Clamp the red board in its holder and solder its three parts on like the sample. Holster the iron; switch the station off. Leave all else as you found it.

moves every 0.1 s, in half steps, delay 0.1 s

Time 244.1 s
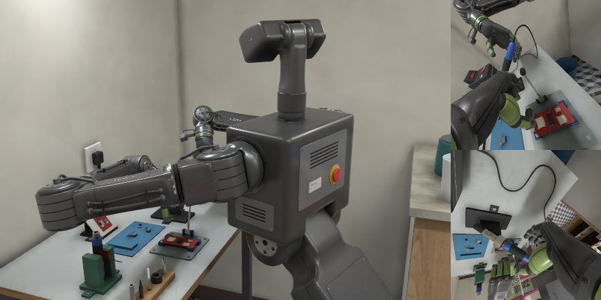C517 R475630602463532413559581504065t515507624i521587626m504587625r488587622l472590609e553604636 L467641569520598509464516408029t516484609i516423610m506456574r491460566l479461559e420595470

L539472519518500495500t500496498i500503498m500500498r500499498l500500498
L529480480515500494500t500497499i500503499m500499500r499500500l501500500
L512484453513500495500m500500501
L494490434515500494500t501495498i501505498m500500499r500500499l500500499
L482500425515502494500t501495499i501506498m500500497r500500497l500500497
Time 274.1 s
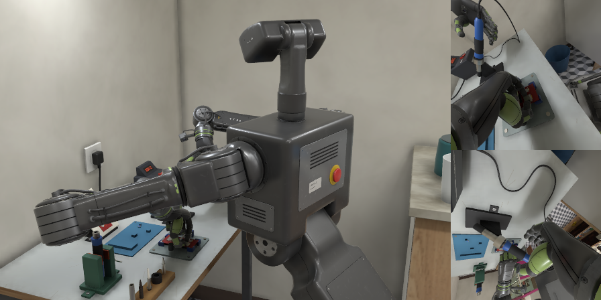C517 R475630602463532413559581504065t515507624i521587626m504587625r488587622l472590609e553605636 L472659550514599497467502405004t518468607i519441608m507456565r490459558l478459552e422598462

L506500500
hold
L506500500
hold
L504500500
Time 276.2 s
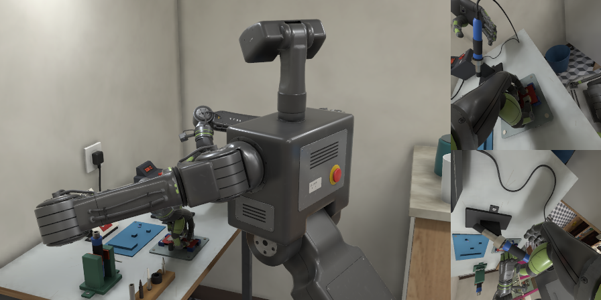C517 R475630602463532413559581504065t515507624i521587626m504587625r488587622l472590609e553605636 L473659550514599497467502405012t517472606i518435608m507456565r491459558l478459552e422599462

L488460509503484501500m500501505r500500502l500501502
L478470515502472499500t500499500m500500506r499499504l501503503e499486498
L466482524500458500500m500500506r500501505l500502505
L458492531500448500500m500500505r500501504
L457496532502442499500r500501503l500500503
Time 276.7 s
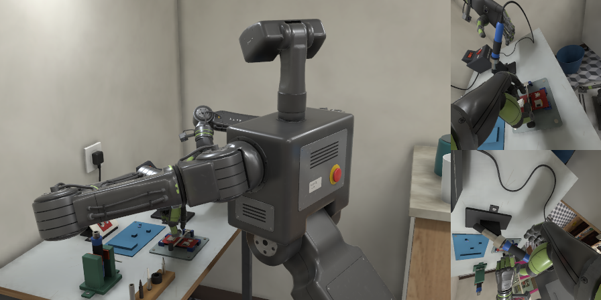C517 R475630602463532413559581504065t515507624i521587626m504587625r488587622l472590609e553604636 L468651554514599500487502401012t517472606i518434608m507456571r490459562l479461556e422596462

L457496532503440501500
L457494532501442502500r500500502l501500502
L457494532500444500500
L458496531502446499500i499501500
L463496527503452501500e499510541
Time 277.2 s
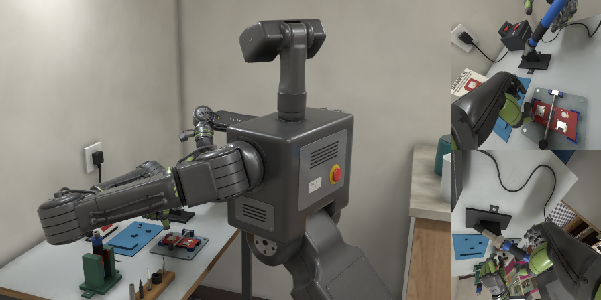C517 R475630602463532413559581504065t515507624i521587626m504587625r488587622l472590609e553604636 L455650563514599507540501408011t517471606i518434608m507457574r490460565l479461559e421601468

L473496519501462502500
L483496513501474502500
L491496505
L498498501500496500500
hold
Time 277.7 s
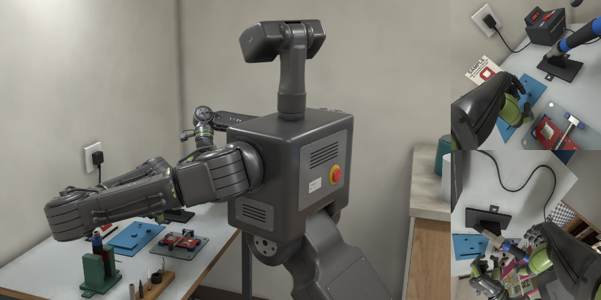C517 R475630602463531413559581504065t515507624i521587626m504587625r488587622l472590609e553605636 L449650568511599511565501424011t517471606i517435608m507457574r490460566l479461560e421603476

L502498499
hold
Le495478504
Le490458508
Le490454508
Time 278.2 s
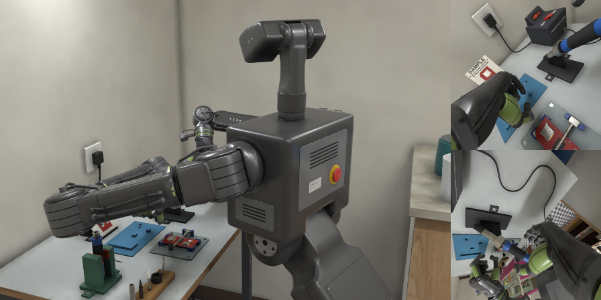C517 R475630602463532413559581504065t515507624i521587626m504587625r488587622l472590609e553604636 L449650568511599511566501425011t517471606i517435608m507457574r490460566l479461560e421601476

L501498497e493456509
Le494452511
Le495462508
hold
L499498498
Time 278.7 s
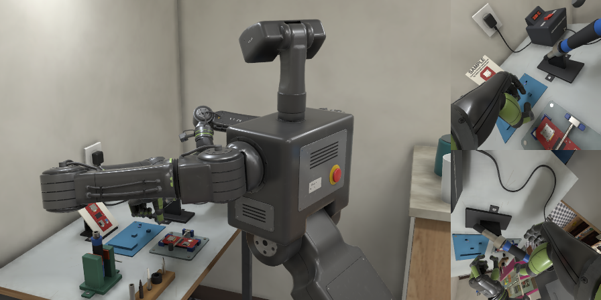C517 R475630602463532413559580504065t515507624i521587626m504587625r488587622l472590609e553605636 L449650568511599511566501425011t517471606i517435608m507457574r490460566l479461560e419589479

hold
hold
hold
L495500504500490500500
L485502510500480500500
L477502518501468502500
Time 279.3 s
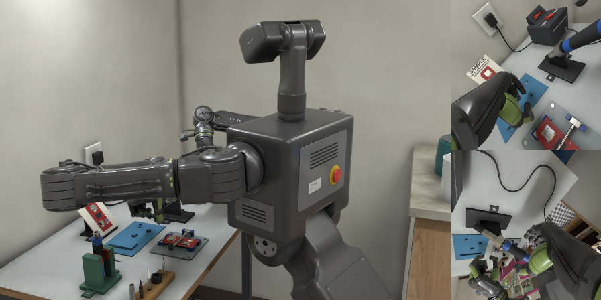C517 R475630602463532413559581504065t515507624i521587626m504587625r488587622l472590609e553605636 L448650569511599511568501426011t517471606i517435608m507457574r490460566l479461560e419589479

L468504523503460501500
L463506525502454499500
L461506526500450500500e507510553
L465506526501452502500e511510556
L470508522501458502500e509508546
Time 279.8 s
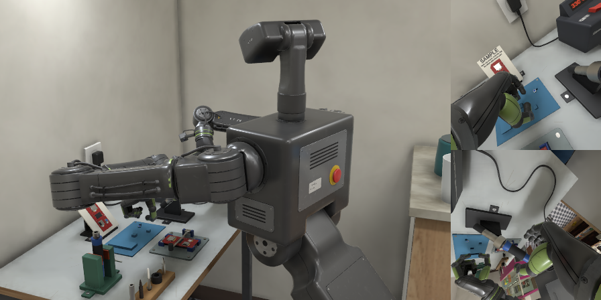C517 R475630602463532413559581504065t515507624i521587626m504587625r488587622l472590609e553605636 L439652575507599514590500457011t517471606i517435608m507457574r490460566l479461560e420593490

L480518514501472502500
L490524506501486502500
L496514500
L499504498
L501498497500500500500
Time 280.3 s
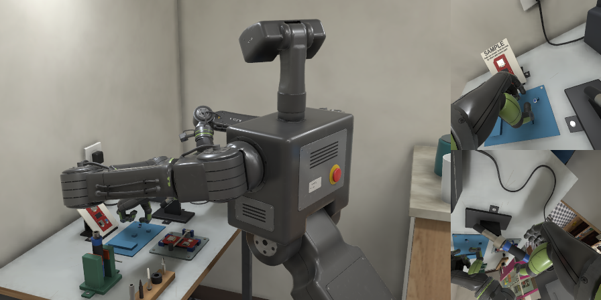C517 R475630602463531413559581504065t515507624i521587626m504587625r488587622l472590609e553605636 L434657579503599516598500479011t517471606i517435608m507457574r490460566l479461560e422596498

hold
hold
hold
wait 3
L505506509500498500500
L510516515500496500500
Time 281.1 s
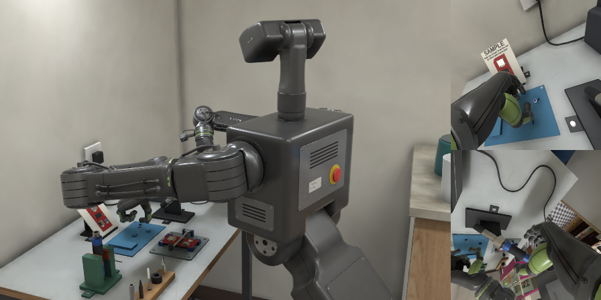C517 R475630602463532413559581504065t515507624i521587626m504587625r488587622l472590609e553605636 L434657579503599516598500479011t517471606i517435608m507457574r490460566l479461560e422596498

L509518513499496498500
L505516509
L503514503
L502514499
L501508497
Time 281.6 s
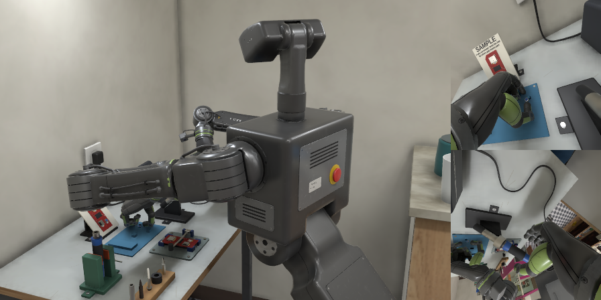C517 R475630602463531413559581504065t515507624i521587626m504587625r488587622l472590609e553605636 L436662582504599515598499481011t517471606i517435608m507457574r490460566l479461560e424599502

hold
hold
Lt501496500i501505499
Lt500496500i501505500
Lt500496500i501505500
Li500505500
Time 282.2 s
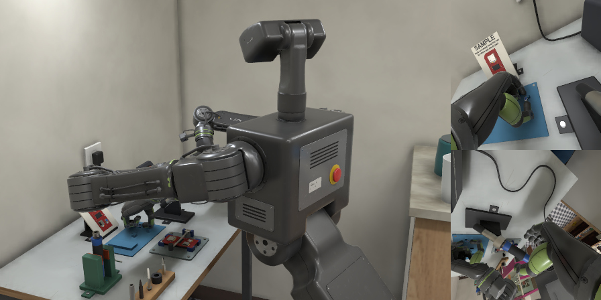C517 R475630602463531413559581504065t515507624i521587626m504587625r488587622l472590609e553605636 L436663582504599515598499481006t518468606i518439608m507457574r490460566l479461560e424600502

Lt500498500i500505500
Lt500498500i500505500
Lt500497500i501505500
Lt500497500i500501500
Lt500499499i500502499
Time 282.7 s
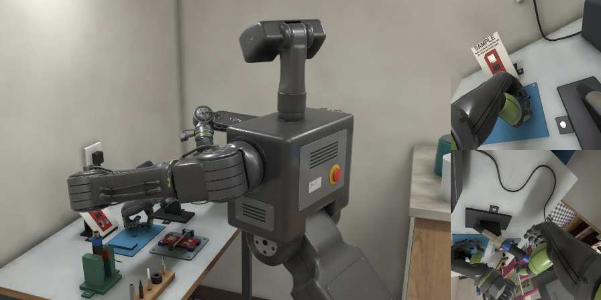C517 R475630602463531413559581504065t515507624i521587626m504587625r488587622l472590609e553605636 L436663582504599515598499481000t517465606i519445608m507457574r490460566l479461560e424600502

Lt501498498i501504497m500500497r500500497l500500498
hold
Lt500496499i501505498m500500497r500500497l501500497
L502498499m500500497r500500497
L502490499m500500497l501499497
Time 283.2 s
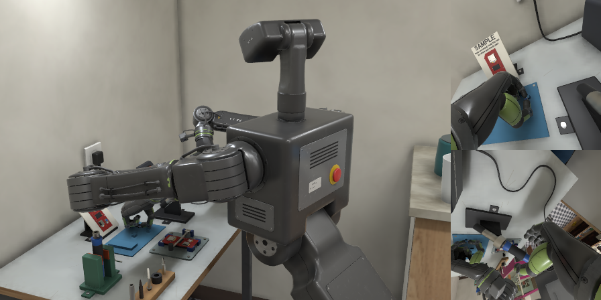C517 R475630602463531413559581504065t515507624i521587626m504587625r488587622l472590609e553605636 L436663582504599515598499481000t518465606i519445608m507457571r490460563l479461557e424600502

L502484499m500500497r500500497
L502480499t501497498m500500497l500500498
L502478499t501496498r499499498l500499498
L500478500i500503499m500499498
L500480500t500498500l500499499
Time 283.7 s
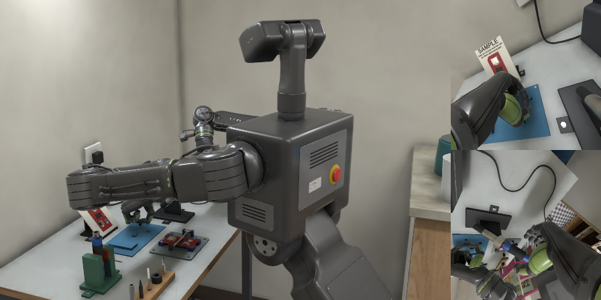C517 R475630602463531413559581504065t515507624i521587626m504587625r488587622l472590609e553605636 L436660582504599515598499481000t518462605i520449606m507457566r490460559l479460554e424599501

Lr500499499l500499499
L501494497t500497499i500502499
Li500503499r500499499
Lt500498500i500502500m500500499
Lt500499500i500501500m500500501r500500501l500500501
Lt500498499m500500502r500500502l500501502
L500498496t500498499
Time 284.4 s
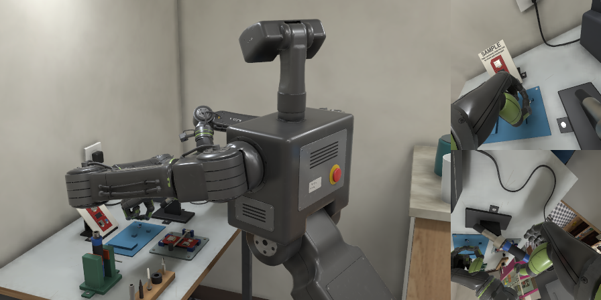C517 R475630602463531413559581504065t515507624i521587626m504587625r488587622l472590609e553605636 L436657582504599515598499481000t518462606i519450608m507456565r490458558l478459552e423597501

L498502488500498500500t500501500i500498500m499501503r500500502l501501502
L495504482t500505500i499491500m499502504l501501504
L497504482500498500500t500510502i498486500m500500503r500503504l500501504
L499502485m500500502r500502504l500501504
L499500492t500505500m500500502l500500502
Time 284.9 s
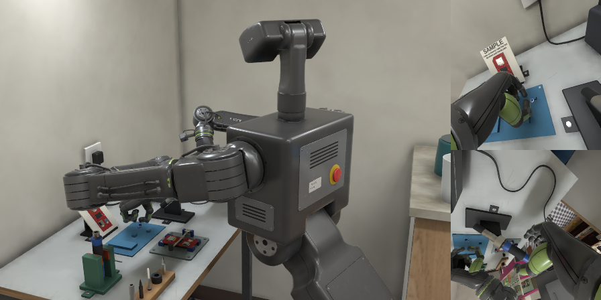C517 R475630602463531413559581504065t515507624i521587626m504587625r488587622l472590609e553605636 L435658580504599515598499482002t517466606i518441608m506457570r490459562l479461557e423598499

Lm500500504r500500502
hold
Lr500499501
L501498497r500499501
hold
hold
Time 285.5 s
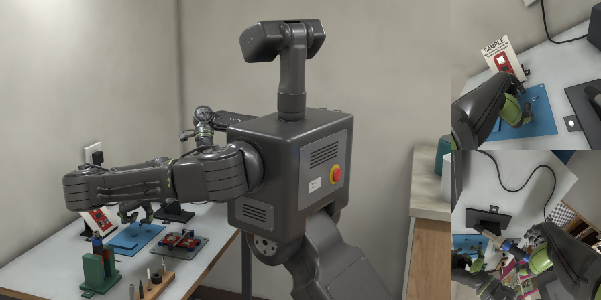C517 R475630602463531413559581504065t515507624i521587626m504587625r488587622l472590609e553605636 L435658579504599515598499482010t517471606i517435608m506457574r490460566l478461559e423598498

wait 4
L501506508500498500500
L504512516
L505514513
L503514507
L501514502
